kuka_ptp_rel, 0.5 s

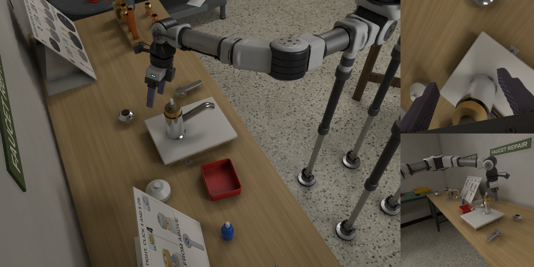R joints -19 102 100 82 95 78 -22, 855 -192 177, 30 9 -95, -64 -72 -27, 75. Torso joints 668. Base. Camera 1055 677 1068, -23 -59 -78, -91 41 -4

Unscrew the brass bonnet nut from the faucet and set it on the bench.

PTP_REL {A1 -5.87, A2 -1.83, A3 -5.73, A4 -2.79, A5 -12.38, A6 9.57, A7 33.51}
